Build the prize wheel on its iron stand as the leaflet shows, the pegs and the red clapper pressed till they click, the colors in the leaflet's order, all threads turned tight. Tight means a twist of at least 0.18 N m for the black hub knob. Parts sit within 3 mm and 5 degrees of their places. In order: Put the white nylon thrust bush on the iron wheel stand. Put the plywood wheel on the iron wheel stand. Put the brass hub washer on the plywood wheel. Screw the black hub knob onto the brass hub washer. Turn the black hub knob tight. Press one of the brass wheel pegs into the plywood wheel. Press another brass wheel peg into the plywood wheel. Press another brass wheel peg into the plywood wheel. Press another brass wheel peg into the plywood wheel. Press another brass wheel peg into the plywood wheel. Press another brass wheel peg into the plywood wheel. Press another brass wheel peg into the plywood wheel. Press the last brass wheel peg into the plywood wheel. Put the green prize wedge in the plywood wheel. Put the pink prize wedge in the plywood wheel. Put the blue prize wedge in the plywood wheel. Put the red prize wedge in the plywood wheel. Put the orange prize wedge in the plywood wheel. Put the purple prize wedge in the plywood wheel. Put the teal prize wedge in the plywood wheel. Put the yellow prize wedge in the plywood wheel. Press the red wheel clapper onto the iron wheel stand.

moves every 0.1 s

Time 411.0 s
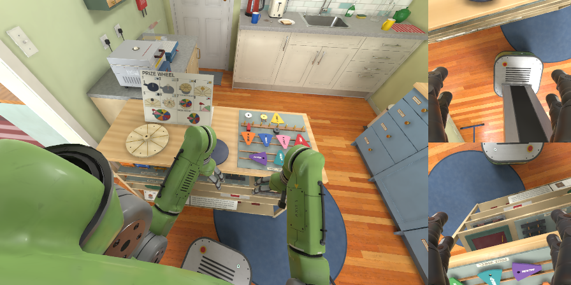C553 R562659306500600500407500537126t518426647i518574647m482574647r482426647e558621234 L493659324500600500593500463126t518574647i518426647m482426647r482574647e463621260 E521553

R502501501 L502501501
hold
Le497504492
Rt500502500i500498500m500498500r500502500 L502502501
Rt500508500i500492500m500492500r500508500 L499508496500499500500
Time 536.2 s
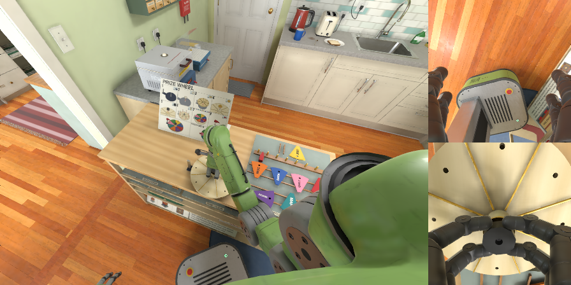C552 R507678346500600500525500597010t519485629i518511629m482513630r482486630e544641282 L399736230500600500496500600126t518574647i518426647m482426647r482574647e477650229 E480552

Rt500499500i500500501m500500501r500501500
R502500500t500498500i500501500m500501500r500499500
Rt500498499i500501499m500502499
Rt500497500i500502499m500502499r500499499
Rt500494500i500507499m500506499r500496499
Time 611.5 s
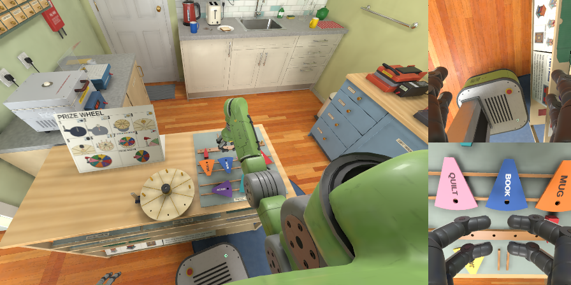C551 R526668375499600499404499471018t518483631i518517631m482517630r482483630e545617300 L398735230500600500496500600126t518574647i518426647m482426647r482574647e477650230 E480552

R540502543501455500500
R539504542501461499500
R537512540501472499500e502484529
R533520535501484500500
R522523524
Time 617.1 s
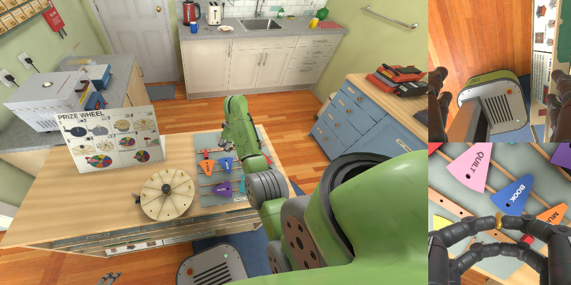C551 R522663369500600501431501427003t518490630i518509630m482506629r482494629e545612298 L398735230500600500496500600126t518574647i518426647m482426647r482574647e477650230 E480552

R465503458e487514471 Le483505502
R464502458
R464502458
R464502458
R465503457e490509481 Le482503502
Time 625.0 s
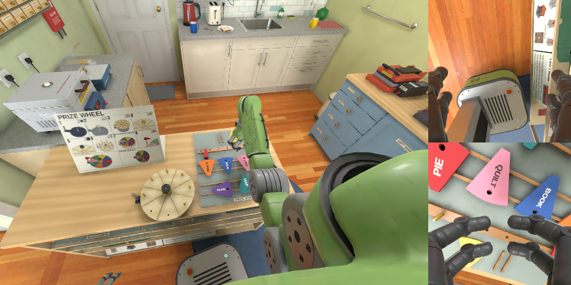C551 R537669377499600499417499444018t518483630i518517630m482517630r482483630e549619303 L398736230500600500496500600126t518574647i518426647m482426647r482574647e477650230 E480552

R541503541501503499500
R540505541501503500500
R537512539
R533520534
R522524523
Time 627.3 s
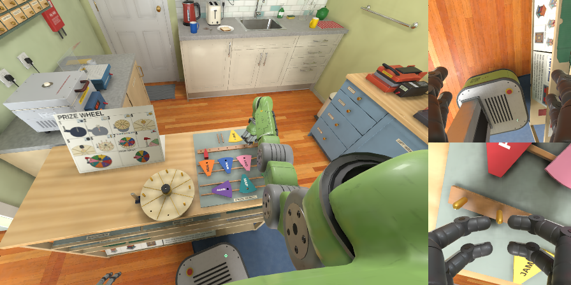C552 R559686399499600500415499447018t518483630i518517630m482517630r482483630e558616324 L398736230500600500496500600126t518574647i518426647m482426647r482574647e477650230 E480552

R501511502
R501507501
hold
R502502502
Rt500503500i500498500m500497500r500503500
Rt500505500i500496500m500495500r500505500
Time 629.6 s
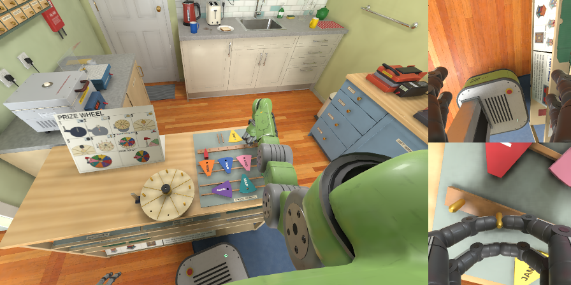C552 R559687399499600500415499447003t518491630i518509631m482506629r482494629e558617324 L398736230500600500496500600126t518574647i518426647m482426647r482574647e477650230 E480552

R500479501
R496465496
R490458489
R479460480499501500500e481492475 Le482504502
R470470471499502500500e477495469 Le482505502
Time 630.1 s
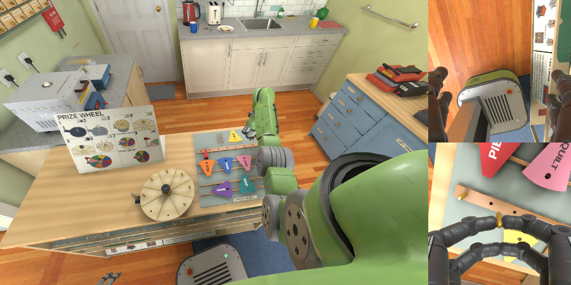C552 R554669394500600501415500448003t518491630i518509631m482506629r482494629e555614318 L398735230500600500496500600126t518574647i518426647m482426647r482574647e477650229 E480552

R464482465
R462490463499502500500
R460497462498503500500
R460501461498503501500
R460503460498502501500
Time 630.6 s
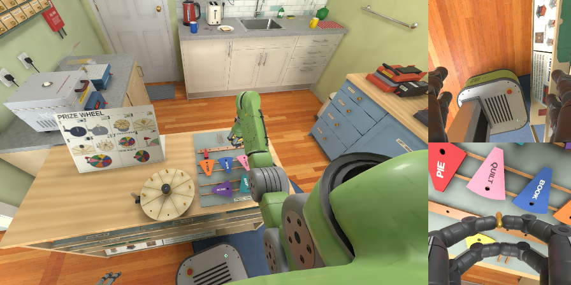C551 R534663375500600501413501451003t518491630i518509631m482506629r482494629e548617301 L398735230500600500496500600126t518574647i518426647m482426647r482574647e477650230 E480552

R460503460498502501500
R459502460499503501500
R459502461499503501500
R460502460499503500500
R460502460
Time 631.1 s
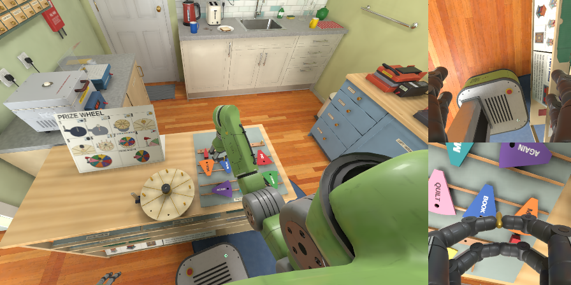C551 R512663355500600501410501456003t518491630i518509631m482506629r482494629e544621286 L398735231500600500496500600126t518574647i518426647m482426647r482574647e477650230 E480552

R460502460499502501500
R460502461499503501500
R460503460498503501500e488499489
R460502460499503501500e486498492
R460502460499503501500
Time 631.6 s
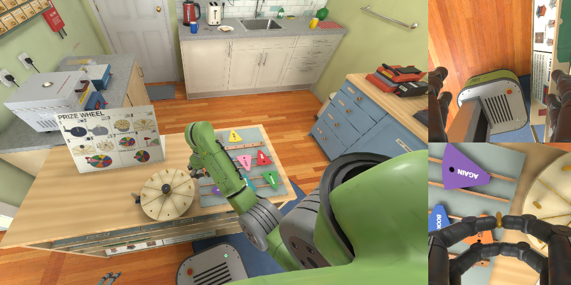C551 R490664335500600501408501460003t518491630i518509631m482506629r482494629e541623278 L398736231500600500496500600126t518574647i518426647m482426647r482574647e477650230 E480552

R461502459499503501500
R461502460499502501500
R460502460499502501500
R460504460
R462507461499501501500
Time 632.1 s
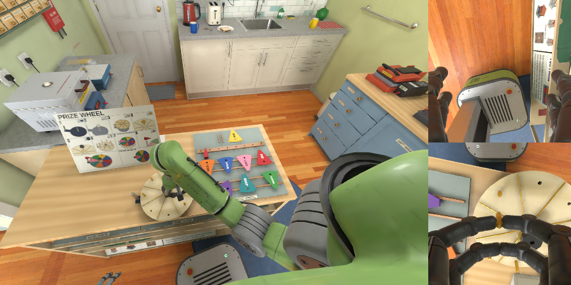C551 R469664314500600501407501464003t518491630i518509631m482506629r482494629e535626275 L398735231500600500496500600126t518574647i518426647m482426647r482574647e477650230 E480552

R466517465499501501500
R472527471
R484529481
R494524491
R500515498
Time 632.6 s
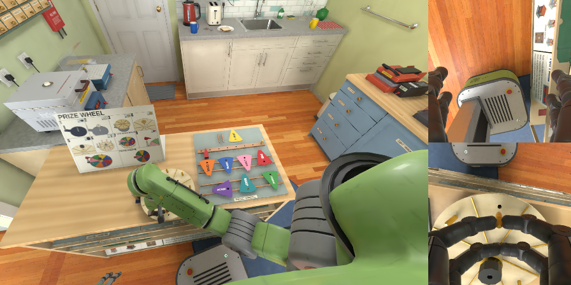C551 R457675302501600500407501464003t518491630i518509631m482506629r482494629e530632274 L399735231500600500496500600126t518574647i518426647m482426647r482574647e478650230 E480552

hold
hold
hold
hold
hold
R503501499
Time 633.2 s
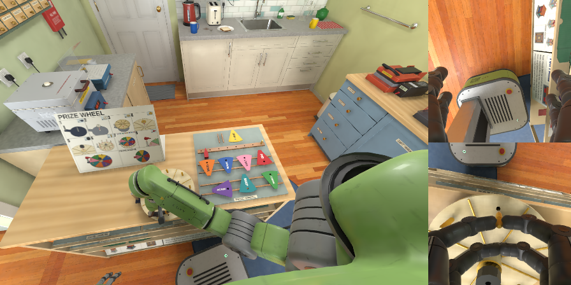C551 R456676302500600500407500464003t518491630i518509631m482506629r482494629e530633274 L399735231500600500496500600126t518574647i518426647m482426647r482574647e478650230 E480552

hold
hold
hold
R502506499
R502510499
R503511500
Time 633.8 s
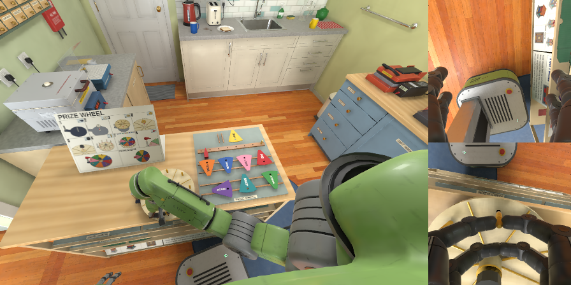C551 R456678302500600500407500464003t518491630i518509631m482506629r482494629e531634274 L398735231500600500496500600126t518574647i518426647m482426647r482574647e478650230 E480552

R503509500
R502508500
R502507500
R503508500
R503508500
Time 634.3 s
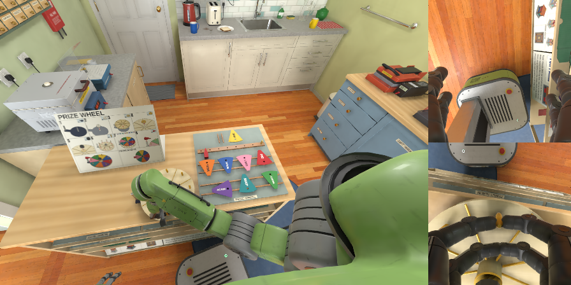C551 R456681302500600500407500464003t518491630i518509630m482506629r482494629e531635274 L398735231500600500496500600126t518574647i518426647m482426647r482574647e477650230 E480552

R504510500
R504511500
R504512500
R504512500
hold
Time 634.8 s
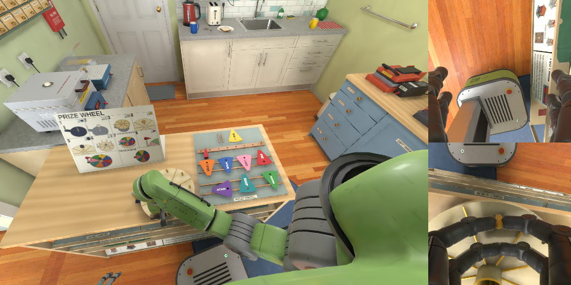C551 R456683302499600500407499464003t518490629i518509630m482506629r482494629e531636274 L398735231500600500496500600126t518574647i518426647m482426647r482574647e477650230 E480552

R504509500
hold
hold
R504506500
R504502500
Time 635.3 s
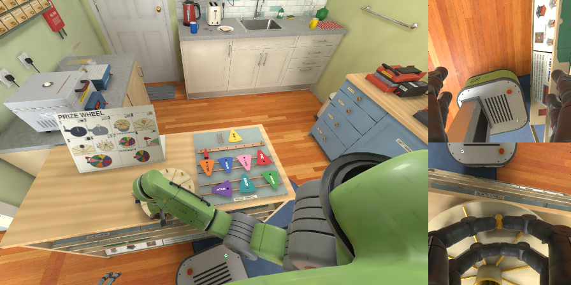C551 R456683302499600499407499464003t518490629i518509630m482506629r482494629e531636274 L398735231500600500496500600126t518574647i518426647m482426647r482574647e477650230 E480552

R503499500
R502497500t500508496i500487492m500488493r500512493e484491502 Le481504502
R502497500t500502498i500495497m500496498r500504498
Rt500499499i500500499m500501500r500499500
Rt500498499i500501499
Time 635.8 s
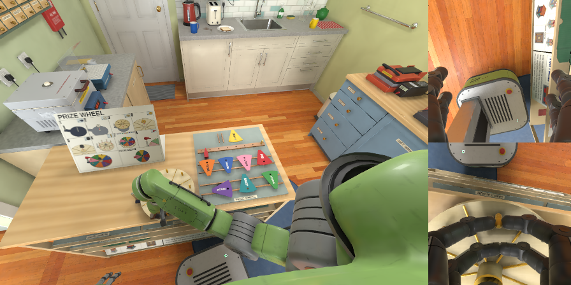C551 R456681302500600500407500464005t518489630i518510630m482507630r482493630e531635273 L398735231500600500496500600126t518574647i518426647m482426647r482574647e478650230 E480552

Ri500502500m500502500r500498500
Rt500498500i500502500m500502500r500498500
Rt500494501i500506500m500507500r500493500
Rm500508501r500492501
Rt500496500r500492500
Rt500499500m500504500
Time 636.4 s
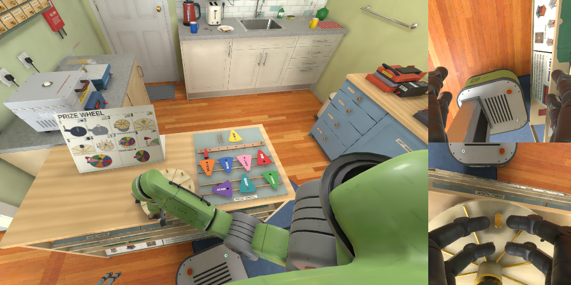C551 R456681302500600500407500464017t518482630i518516630m482514630r482485630e531635273 L398735231500600500496500600126t518574647i518426647m482426647r482574647e478650230 E480552

Rt500501500m500502500r500498500
hold
hold
hold
R503490500
R505478502
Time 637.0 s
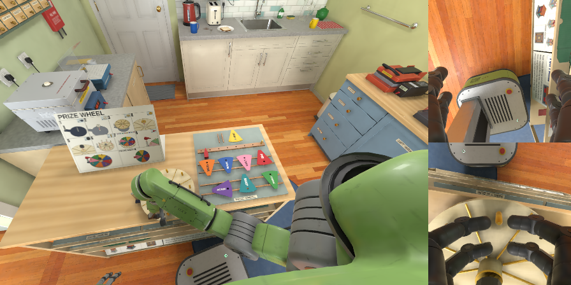C551 R457678302499600500407499464017t518483630i518517630m482516630r482483630e531634273 L399735231500600500496500600126t518574647i518426647m482426647r482574647e478650230 E480552

R517472512
R531475524500501500500
R541483532500503500500
R546492537500505499500
R547499539500507499500
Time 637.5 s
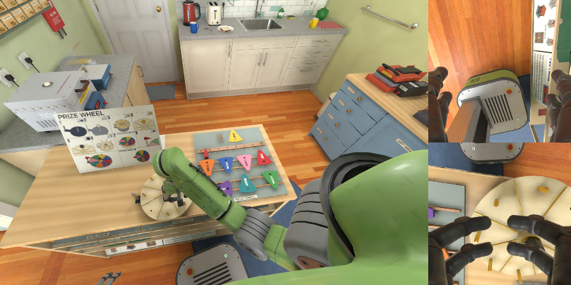C551 R471668314499600500405499468017t518483630i518517630m482516630r482483630e538629274 L398735231500600500496500600126t518574647i518426647m482426647r482574647e477650230 E480552

R547501539500509499500
R547502538500511499500
R547502538500512499500
R547503538500512499500
R548503539500512499500e498494512
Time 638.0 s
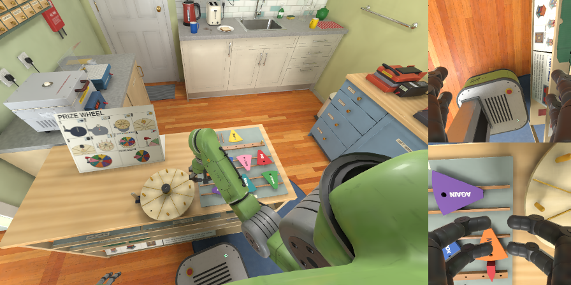C551 R494668333499600500401499486017t518483630i518517630m482516630r482483630e544629275 L398735231500600500496500600126t518574647i518426647m482426647r482574647e477650230 E480552

R547502539500512499500e498493514
R547502539500512499500e498494516
R547503538500512499500e498496519
R547502538501513499500e499496521
R547502538501513499500e499495523
